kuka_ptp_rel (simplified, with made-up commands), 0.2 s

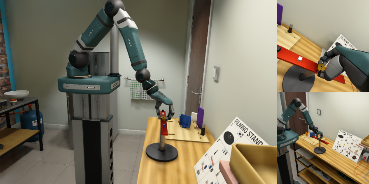R joints -76 37 123 -17 1, 171 495 202, -1 1 -100, 26 97 1, 20, tips 11 27 124, 25 59 125, 7 63 124. Torso joints 836. Base. Camera 1006 471 511, -97 -13 -21, -14 99 2

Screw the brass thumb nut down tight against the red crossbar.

PTP_REL {A1 0.12, A2 -0.13, A3 0.10, A4 0.29, A5 3.70}
GRIP(4.9)
SET_thumb({thumb_x 1.5, thumb_y 0.3, thumb_z -0.2})
